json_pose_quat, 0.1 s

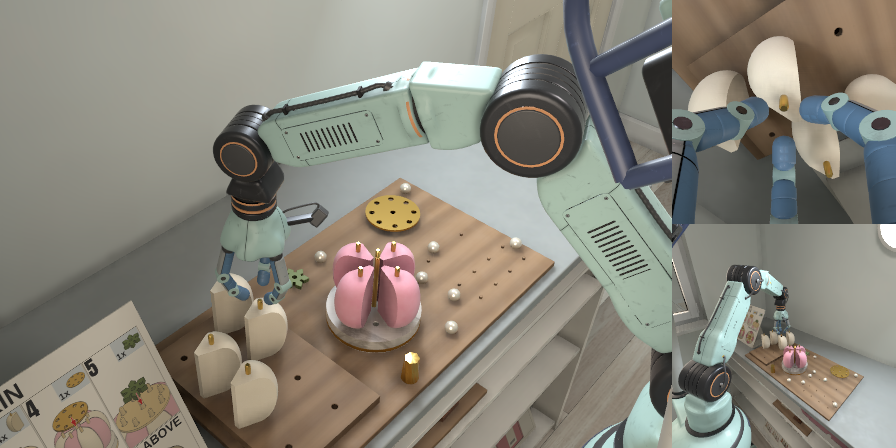R 514 210 166, 0 1 -100, -49 87 1, 26, tips 0 -21 146, 19 10 146, -18 11 147. Base. Camera -87 742 970, 50 -58 -65, -75 -67 2
{"arm": {"position": [0.514, 0.210, 0.166], "rotation": [0.001, 0.252, -0.968, -0.003], "gripper": 0.026, "thumb": [0.000, -0.021, 0.146], "index": [0.019, 0.010, 0.146], "middle": [-0.018, 0.011, 0.147]}, "base": [0.000, 0.000, 0.000]}

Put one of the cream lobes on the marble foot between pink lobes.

{"arm": {"position": [0.514, 0.209, 0.149], "rotation": [0.001, 0.251, -0.968, -0.003], "gripper": 0.018, "thumb": [0.000, -0.017, 0.146], "index": [0.015, 0.008, 0.146], "middle": [-0.014, 0.008, 0.147]}}
